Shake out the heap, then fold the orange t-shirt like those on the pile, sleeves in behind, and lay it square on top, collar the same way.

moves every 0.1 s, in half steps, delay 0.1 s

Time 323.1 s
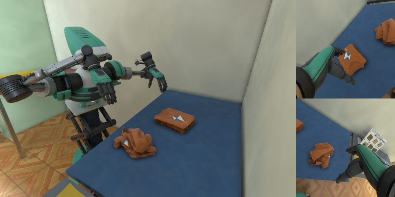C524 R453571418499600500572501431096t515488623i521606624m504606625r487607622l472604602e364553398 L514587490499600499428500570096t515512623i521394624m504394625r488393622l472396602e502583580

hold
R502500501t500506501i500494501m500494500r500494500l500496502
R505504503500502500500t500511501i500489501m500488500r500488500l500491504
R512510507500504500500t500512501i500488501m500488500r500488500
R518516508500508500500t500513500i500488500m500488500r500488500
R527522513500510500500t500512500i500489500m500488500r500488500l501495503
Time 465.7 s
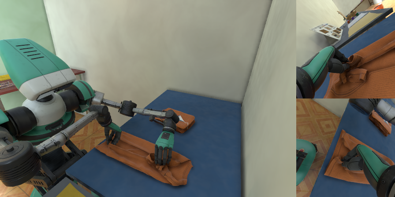C524 R450637415480595477563531571000t515541625i522552626m505551625r488547621l472549609e409585332 L514634380488594469534534588000t514460624i522449626m504453626r488453622l472451609e470612468

R499502502 L504498509512500495500
L503498506509500496500
hold
L500498500500500500500
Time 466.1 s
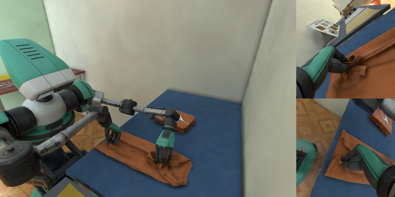C524 R450637415480595477563531571000t515541625i522552626m505551625r488547621l472549609e409585332 L515634382491597476535526590000t514460624i522449626m504453626r488453622l472451609e471610467

hold
hold
hold
Rt506543474i497476487m500489493r499502501l500502500 L498498499503500499500t507459475i496525487m501510493r500498500l500498500
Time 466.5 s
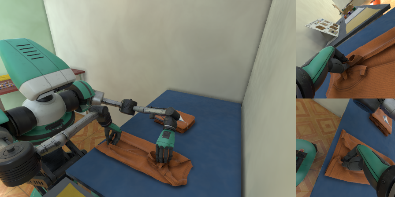C524 R450637415480595477563531571000t515541625i522552626m505551625r488547621l472549609e409585332 L515634382491597476535526590000t514460624i522449626m504453626r488453622l472451609e471610468

R501500503t503521489i499492495m499501497r499509501l498508501 L500498500505500498500t504479489i498507496m500498497r499491500l498491501
R502498505t501493498i499511499m500513500r499521502l499518501 L501496503509500496500t501506499i499489500m500488499r499482500l499482501e504484500
R502498508t500481499i499517500m500517500r500517500l500519500 L502496505515500494500t501516500i499483500m500483500r500485500l501481500
R504496509t501477500i499517499m500517501r501509499l501511499 L506494510520500493500t502520501i500483499m501482500l502488499
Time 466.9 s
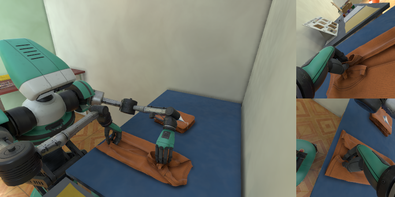C524 R450637416480595477563531571010t515537623i521561625m504562625r487564623l471565610e409585333 L516634383493598482536520591007t515463623i521440626m504442624r487438622l471435610e472608467

R506496510t500485501i500510500m500509501r501507499l501507499 L507494513524498490500t501513501i500490499m500488501r501493500l501494499
R508494511t500495501i500502500m500502501 L512494520524498490500t500504501i500498500m500496501
R509490512t500501501m500499500r500504500l501503500 L516496529521496491500l500499500
R508486511 L517496532519494494500m500501500
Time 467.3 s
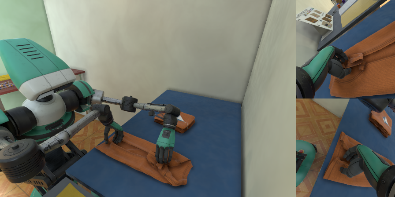C524 R452636418480595477563531571033t515523625i521571626m504570626r488570622l472572609e411585335 L518633387499600497535503594030t515476625i521431626m504431626r488431622l472429609e472603466

R505484507t500501500 L516496534516494495500t500499500
R504478502502504496500 L508486527511492497500
R502472496505508496500 L504478523503490499500
R502466492505512496500 L497464519498488499500
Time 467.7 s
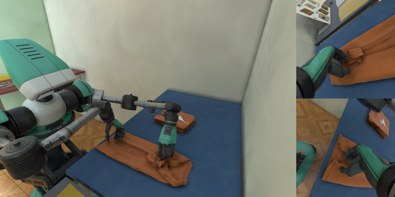C524 R453633419480596478564529571031t515524625i521570626m504570625r488570622l473573609e411584336 L521632392502600505531495595029t515475625i521431626m504432625r488431622l472429609e473602468

R503464490505512496500 L495458518497490501500
R506466489506512494500 L492454518497490501500
R504468489506512494500 L490458515497490501500
R503468486505512496500 L488462514497490501500
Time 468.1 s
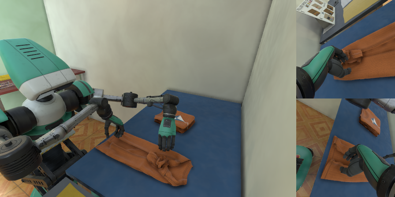C524 R454625417483597484572524565031t515524625i521570626m504570625r488570622l473573609e409581332 L519623396501600503523497597028t515475625i521431626m504432625r488431622l472429609e473600474

R502470483505514496500 L486464513497490501500
R500472479503514495500e484480480 L487464516497490501500e497488530
R497472476504514493500 L484464516497490501500
R495472472503514495500 L484464516497490501500
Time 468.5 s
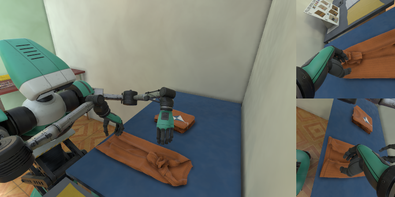C524 R454620413485598488579519559031t515524625i521570626m504570625r488570622l473573609e405577328 L517616399501600501516499599028t515475625i521431626m504432625r488431622l472429609e472598479

R497472469505514496500 L484464516497490501500
R495474463503514495500 L484466516496490500500
R494476460503514495500 L483466518496490500500
R492476461503514495500 L482468515497490501500
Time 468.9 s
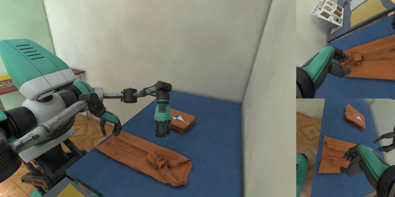C524 R453615407487599491584515552031t515524625i521570626m504570625r488570622l473573609e402576324 L514610402501600499510501600028t515475625i521431626m504432625r488431622l472429609e472597483

R491478463503512495500 L483472514497490501500
R493484467502510496500 L486476513497492501500
R497488473502508496500 L490482510497494501500
R496490482503506499500 L493486508
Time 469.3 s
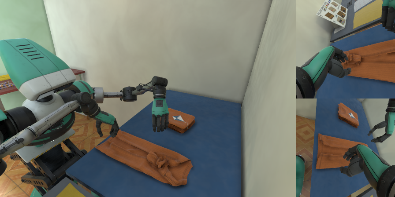C524 R452611399490599495589511545031t515524625i521570626m504570625r488570622l473573609e395575317 L511604405500600497503503600028t515475625i521431626m504432625r488431622l472429609e470596488

R497494489 L495492504
R498498495500502500500
hold
hold
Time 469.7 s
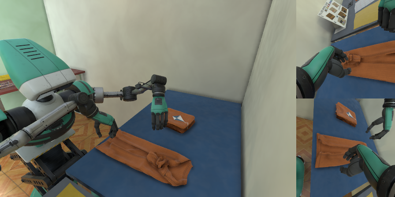C524 R452610398491599496590510543031t515524625i521570626m504570625r488570622l473573609e394575316 L510603405500600496503504600028t515475625i521431626m504432625r488431622l472429609e470596489

hold
L500500496t500494500i500506500m500505500r500505500l500505500
L501504489500502500500
L503508479500506500500t500495500m500505500r500505500l500505500
L503512470500508500500t501490497i500506498m500503499
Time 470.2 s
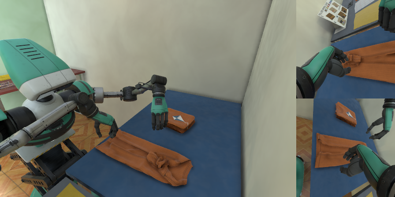C524 R452610398491599495590510543031t515524625i521570626m504570625r488570622l473573609e394575316 L511603404500600496503504600020t515471625i521436626m504435625r488435622l472433609e471596488

L503516458503512499500t500499500i500501500m500501500
L505520450503514499500
L507520447501514498500
L507522447500514500500
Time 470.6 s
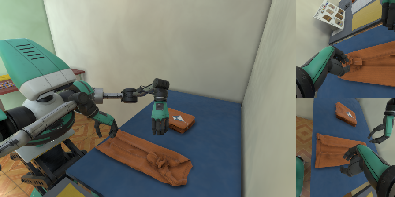C524 R452610398491599495590510543031t515524625i521570626m504570625r488570622l473573609e394575316 L511607395500600498512502599015t515468624i521438626m504437625r488437622l472435609e473597478

L507522447500514500500
L505520446503516499500
L507520447501514498500
L507520447501514498500
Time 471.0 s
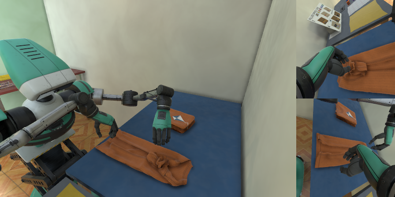C524 R452610398491599495590510543031t515524625i521570626m504570625r488570622l473573609e394575316 L513611385500600499522501597016t515468625i521438626m504437625r488437622l472435609e474596466

L507522447501514498500
L507518447501516498500
L505518453501512498500
L503514461500510500500
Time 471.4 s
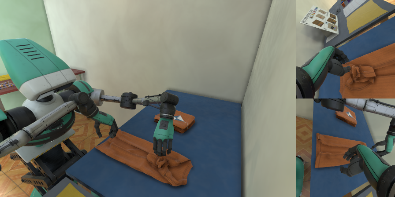C524 R452610398491599495590510543031t515524625i521570626m504570625r488570622l473573609e394575316 L514616374500600500532501595016t515468625i521438626m504437625r488437622l472435609e472594453

L503510474500506500500
L501506485500504500500
L501502494501502498500
L499498497
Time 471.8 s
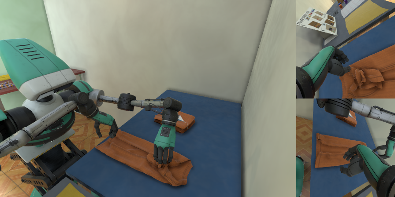C524 R452610398491599495590510543031t515524625i521570626m504570625r488570622l473573609e394575316 L514618369500600500536500593016t515468625i521438626m504437625r488437622l472435609e471592448

hold
hold
hold
L500502504t500503500i500497500m500498500r500498500l500498500
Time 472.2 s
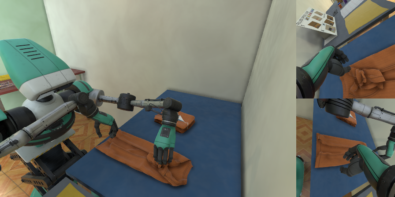C524 R452610398491599495590510543031t515524625i521570626m504570625r488570622l473573609e394575316 L514618369500600500536500593016t515468625i521438626m504437625r488437622l472435609e471592447

L499506511
L498512520l500498500
L497518526e508516536
L499526531
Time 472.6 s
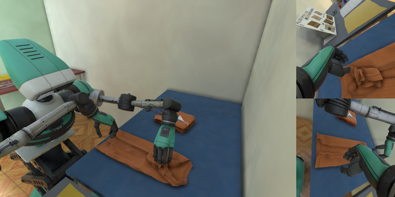C524 R452610398491599496590510543031t515524625i521570626m504570625r488570622l473573609e394575316 L514619371500600500536500593021t515471625i521435626m504436625r488435622l472433609e472594450

L499528531
L500530530
L499532527
L501534523
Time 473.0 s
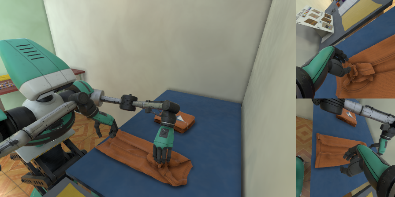C524 R452610398491599496590510543031t515524625i521570626m504570625r488570622l473573609e394575316 L514625377500600500536500593021t515471625i521435626m504436625r488435622l472433609e473598458

L500534521
L502534517
L501532514
L501524510
